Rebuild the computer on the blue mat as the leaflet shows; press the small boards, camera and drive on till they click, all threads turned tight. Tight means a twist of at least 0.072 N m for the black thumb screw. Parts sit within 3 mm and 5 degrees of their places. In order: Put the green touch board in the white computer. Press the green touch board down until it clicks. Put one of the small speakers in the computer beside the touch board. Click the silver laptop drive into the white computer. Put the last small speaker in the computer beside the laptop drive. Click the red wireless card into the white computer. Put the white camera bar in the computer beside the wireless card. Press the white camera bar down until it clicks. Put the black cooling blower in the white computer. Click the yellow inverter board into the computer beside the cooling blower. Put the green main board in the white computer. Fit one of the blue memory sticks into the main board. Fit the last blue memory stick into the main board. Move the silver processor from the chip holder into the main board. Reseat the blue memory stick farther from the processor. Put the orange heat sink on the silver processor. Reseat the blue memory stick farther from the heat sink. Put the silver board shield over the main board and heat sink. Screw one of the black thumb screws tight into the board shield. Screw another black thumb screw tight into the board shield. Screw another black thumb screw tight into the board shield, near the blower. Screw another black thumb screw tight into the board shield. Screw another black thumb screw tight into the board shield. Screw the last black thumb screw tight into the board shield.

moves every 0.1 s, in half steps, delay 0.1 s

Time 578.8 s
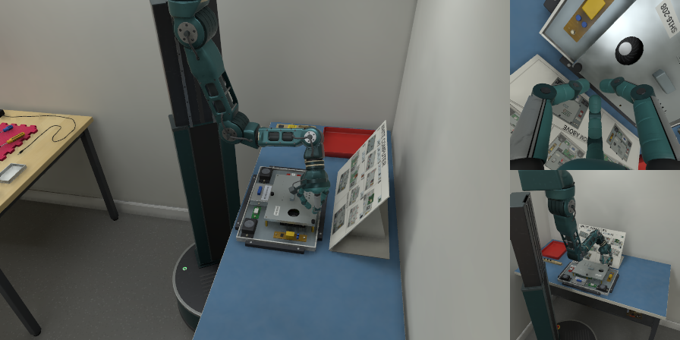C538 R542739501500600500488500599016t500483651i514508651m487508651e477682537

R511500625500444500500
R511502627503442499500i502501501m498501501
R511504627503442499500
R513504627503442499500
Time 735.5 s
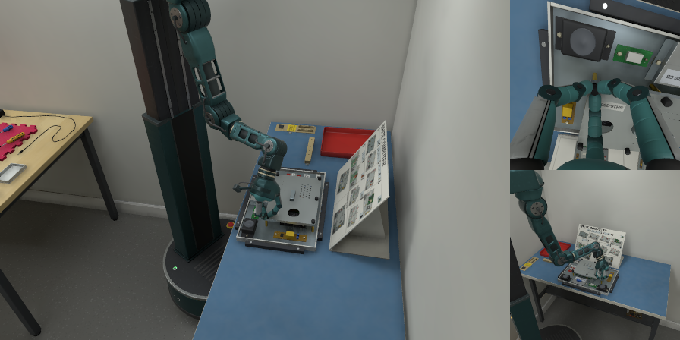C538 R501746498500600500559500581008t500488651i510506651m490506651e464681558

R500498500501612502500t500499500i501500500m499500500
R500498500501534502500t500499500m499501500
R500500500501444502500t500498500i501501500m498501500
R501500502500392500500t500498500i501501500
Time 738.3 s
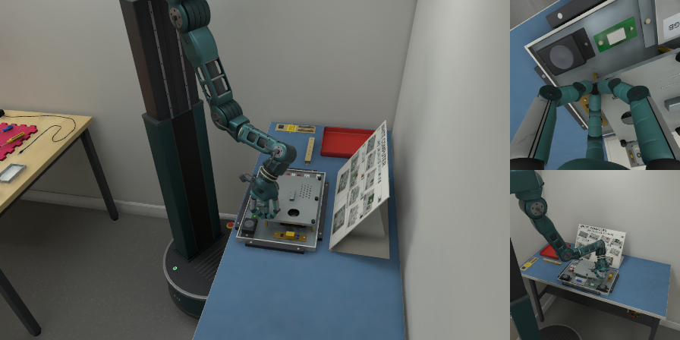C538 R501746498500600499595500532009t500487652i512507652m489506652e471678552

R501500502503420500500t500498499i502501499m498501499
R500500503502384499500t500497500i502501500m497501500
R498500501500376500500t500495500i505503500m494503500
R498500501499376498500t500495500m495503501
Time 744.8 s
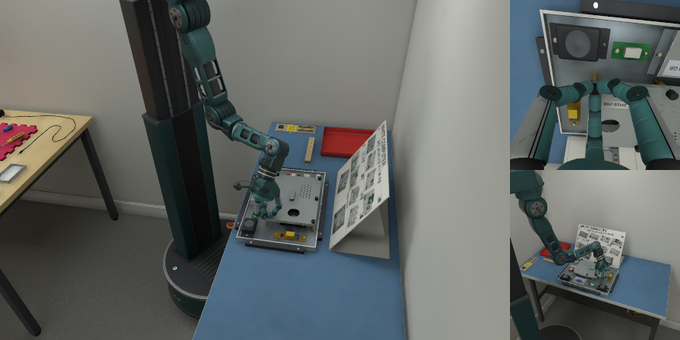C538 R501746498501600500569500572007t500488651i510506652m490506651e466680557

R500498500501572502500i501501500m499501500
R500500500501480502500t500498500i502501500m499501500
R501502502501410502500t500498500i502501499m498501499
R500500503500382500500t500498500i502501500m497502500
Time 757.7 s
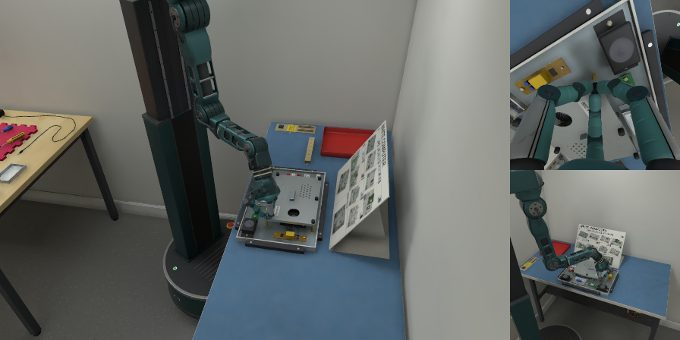C538 R501746498500600500466500594008t500488651i510506651m490506651e454684566

R501500502500576500500
R501498502500600500500t500513493i481489487m518490489
R503498500500614500500t500515491i479488485m520489486
R503500500501622502500t500509495i487492492m512493493
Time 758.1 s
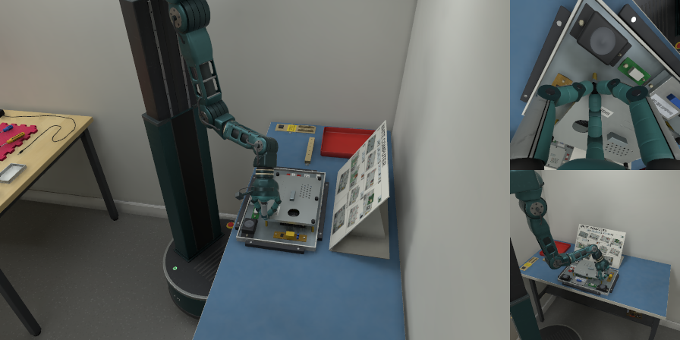C538 R501746498500600500520500598007t500488651i510506651m490506651e458683564

R503498500501626502500t500502499i498499499m502499499
R500498500501590502500t500499500i501500500m499501500
R500500500501500502500t500499500i501501500m498501500
R498500501501418502500t500499500m498501500
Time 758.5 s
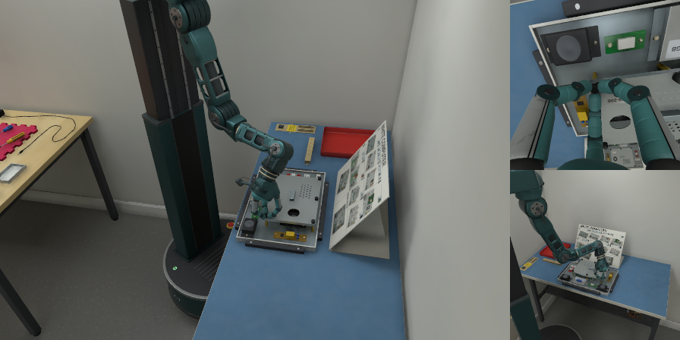C538 R502746498500600500578500562010t500486651i512507652m489506651e468680555

R498500504500380500500t500498500i501501500m497502500
R497500503499378498500t500497499i502501499
R500500500499382498500
R500500497499396498500t500501501i499499501m500500502
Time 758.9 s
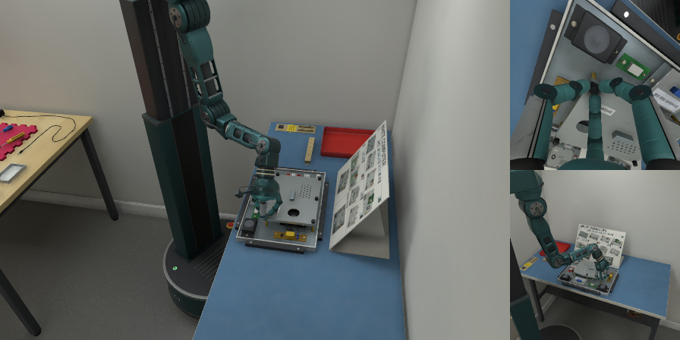C538 R501746499500600501510499600015t500483651i513508651m486508651e459683562

R500500497497440500500t500501502m501499502
R499500498499484498500
R500500500499508498500t500504500i498499500m503498500
R500500500500510500500t500504498i494496497m506497497
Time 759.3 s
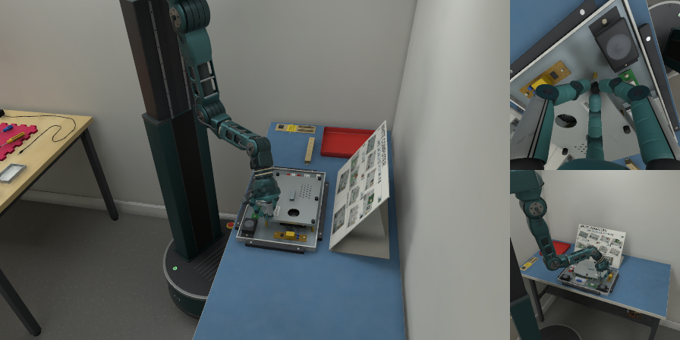C538 R501746498500600500475500597014t500484653i513507653m487507653e455684566

R500500500500506500500t500511494i485491491m514492491
R500500500t500511494i483490489m515491490
Rt500509495i486492491m512493492
Rt500510495i484491490m514492491
Rt500511494i484490489
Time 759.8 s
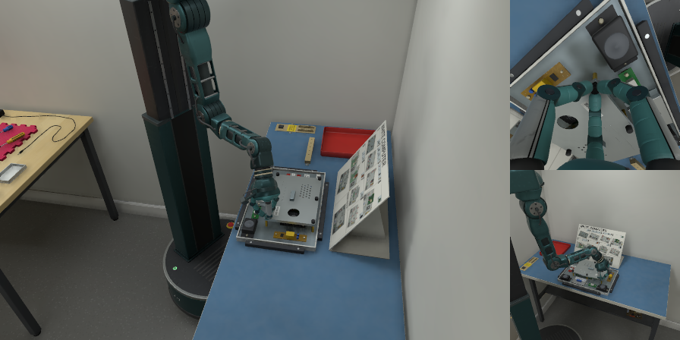C538 R501746498500600500479500598008t500487651i511506652m490506651e455684566

hold
Rm515491490
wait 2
R502496499500510500500
R502496499500520500500
R502496499500530500500
R500496500500536500500t500511494i482489488m516491490
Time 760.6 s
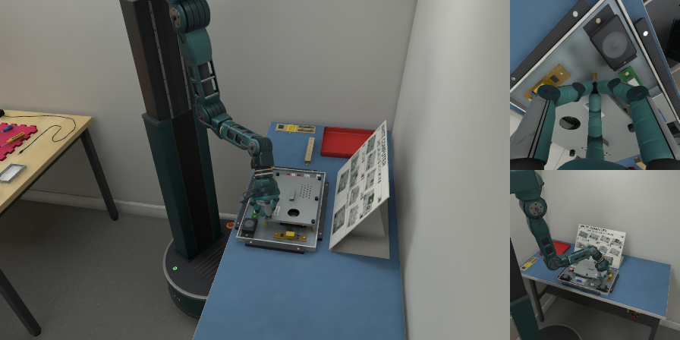C538 R501746498500600500485500599008t500488651i510506651m490506651e456684565

R500496500500542500500t500512493i481489487m517490488
R500500500500496500500t500514492i479487485m519489487
hold
hold
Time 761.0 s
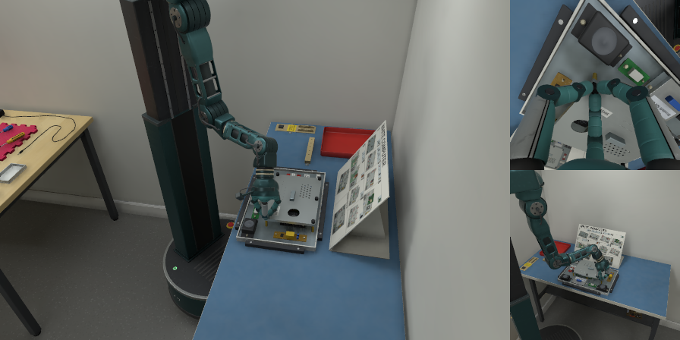C538 R501746498500600501502499600007t500488650i510506651m490506651e457683564

hold
hold
R500498500500518500500
R500498500500534500500t500515492i478487484m520488486
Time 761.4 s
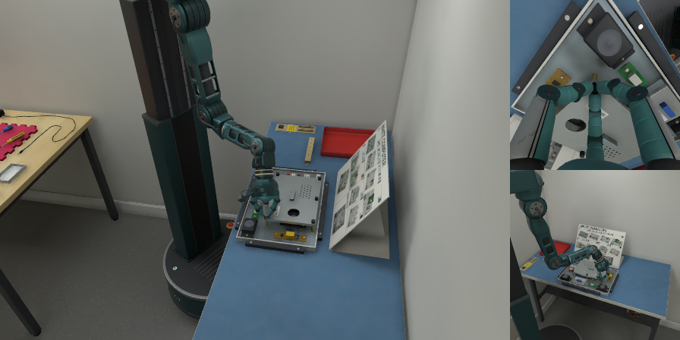C538 R501746498500600500496500600007t500488650i510506651m490506651e457683565

R500498500500542500500t500516491i477486483m521487485
R500498500500542500500m521487484
R500498500500542500500
R500498500498542501500
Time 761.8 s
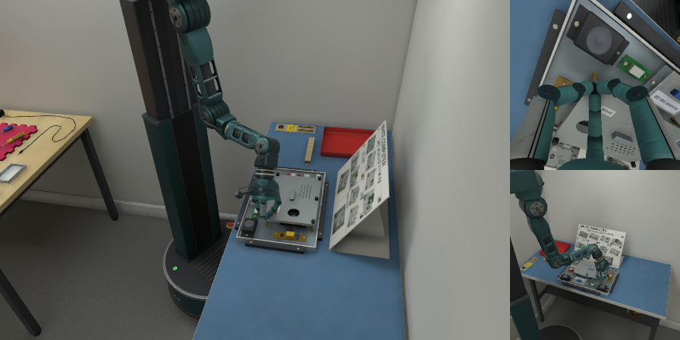C538 R501746498500600500521500598007t500488650i510506651m490506651e459683563

R500498500498542501500
R500498500500540500500t500512493i482489488m516490489
R500498500500526500500t500504498i494496497m506496497
Rt500499500i501500500m499500500
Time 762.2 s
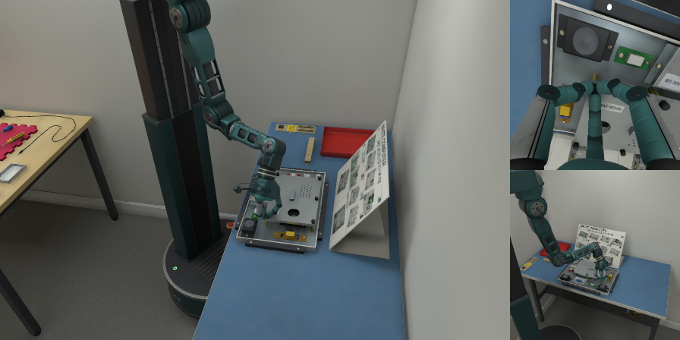C538 R501746498500600500548500588007t500488651i510506651m490506651e463682560

Rm499501500
Rt500499500i501501500m498501500
Rt500498499i501501499
Rt500497499i502501499m498501499
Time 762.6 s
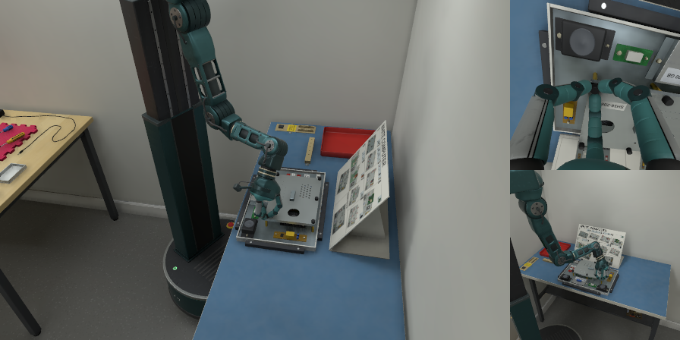C538 R501746498500600499552501585012t500485651i512507652m488507651e463681559

hold
Rt500500501i502501500m498501500
Rt500499501i503502501m497502501
Rt500498502i503502501m497502502
Rt500497501
Ri502501501m498501501
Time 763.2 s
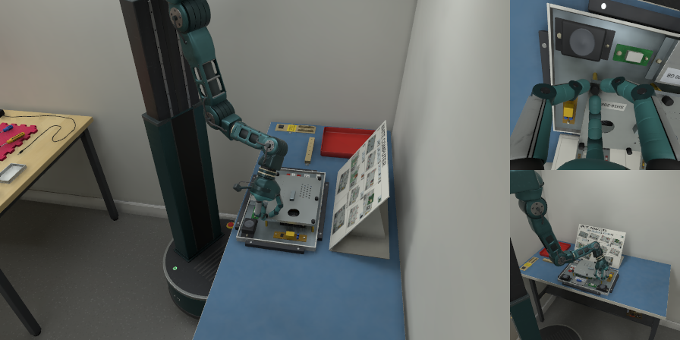C538 R501746498500600500552501585020t500482652i516509652m484509652e463681559

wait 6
R500488500t500494500i505503500m494504500
R500474500t500488501i510506500m487507500
R500460500t500484501i514508500m485509500
R498452501t500487500i512507500m488507500
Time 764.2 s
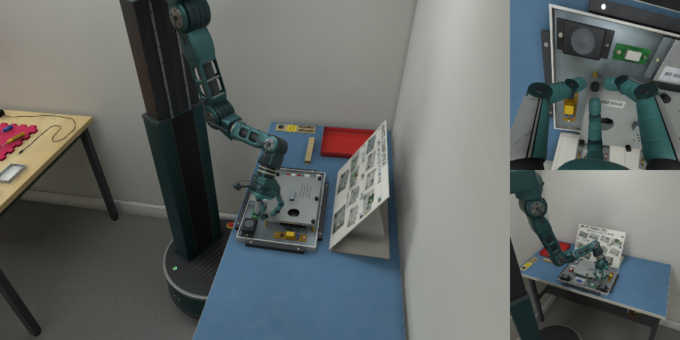C538 R501743498500600499552501585033t500475652i521512653m478512652e463682560

R498440501
R500434500
R502438499
R502450499
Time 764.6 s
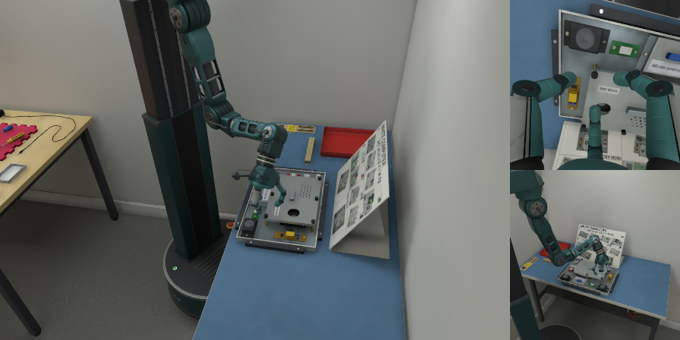C538 R501732499500600499552501585059t500462652i532519653m467519652e463682560

R500470500
hold
hold
hold
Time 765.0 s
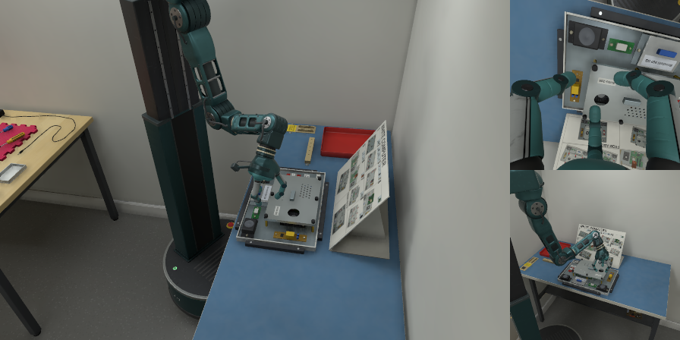C538 R501725499500600499552501585060t500462652i533519653m466519652e464681559

hold
hold
hold
hold
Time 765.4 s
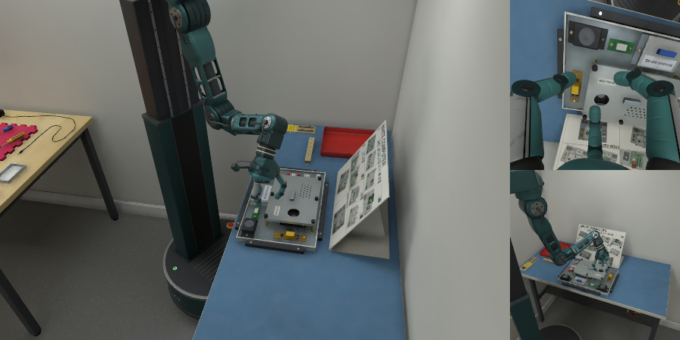C538 R501725498500600500552500585060t500462652i533519653m466519652e464681559

hold
hold
hold
hold
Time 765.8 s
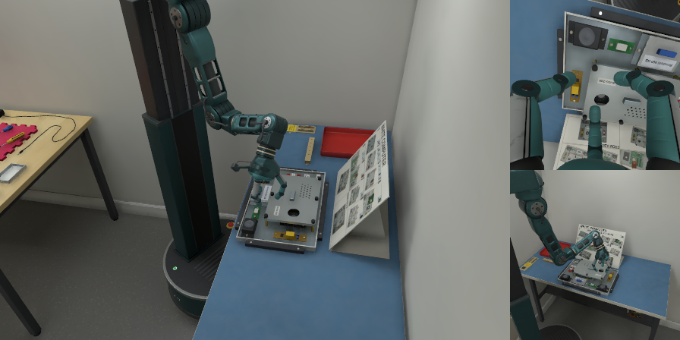C538 R501725498500600500552500585060t500462652i533519653m466519652e464681559

done
